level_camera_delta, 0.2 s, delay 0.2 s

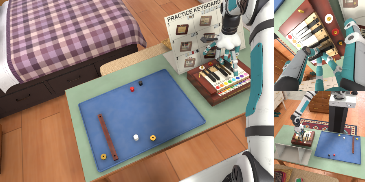R 314 699 712, 5 99 -10, 89 1 47, 9, tips 0 -13 147, 98 -32 140, 7 10 146, -7 10 147, -98 -32 141. Base. Camera 826, -10 77 63, 99 13 0

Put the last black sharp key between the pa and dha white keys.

R511516499500506499491t500506497i501500500m498497498r503495497l500500500 B500500500
